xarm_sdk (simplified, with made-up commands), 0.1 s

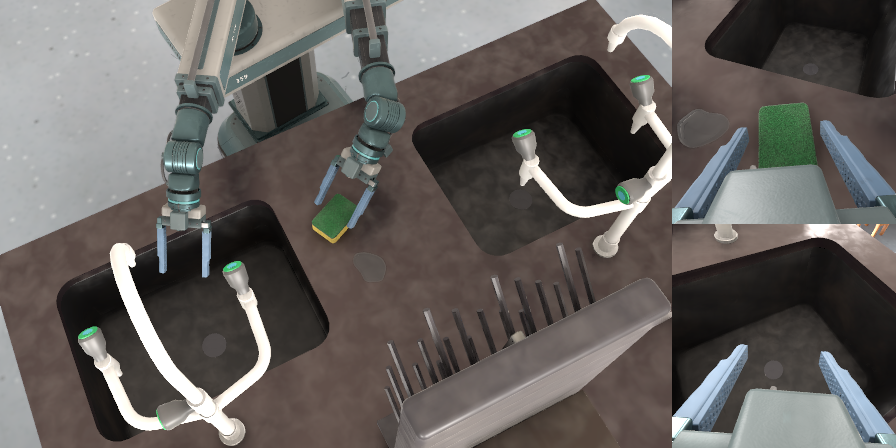R 502 -550 57, 56 -47 -68, -64 -76 0, 80. L 565 -212 51, 21 -67 -71, -95 -30 0, 80. Camera 1184 -537 1438, -38 20 -90, 54 84 -5
right.set_servo_cartesian([501.7, -549.6, 57.2, 179.9, -46.9, -40.1])
right.set_gripper_position(850)
left.set_servo_cartesian([564.8, -211.7, 51.3, 180.0, -44.9, -72.4])
left.set_gripper_position(850)

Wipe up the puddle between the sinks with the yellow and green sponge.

right.set_servo_cartesian([501.9, -549.6, 57.3, 179.9, -46.8, -40.1])
left.set_servo_cartesian([564.1, -212.1, 37.6, 179.9, -40.2, -72.8])
